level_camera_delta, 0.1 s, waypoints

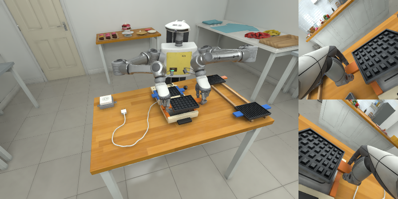R 67 581 686, 0 100 -1, 19 -1 -98, 15, tips 15 30 133, 16 75 135, 7 48 68, -11 46 60. L 290 581 736, 0 100 -1, -25 1 97, 16, tips 15 -30 133, 16 -75 135, 7 -49 68, -11 -47 60. Base. Camera 1475, -3 61 79, 100 6 0

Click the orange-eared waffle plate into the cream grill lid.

R483507504500503500485t504543479i509452475m500500500r500499501 L481507511500502500484t503457480i509547476m500501501r500500500 B500500499
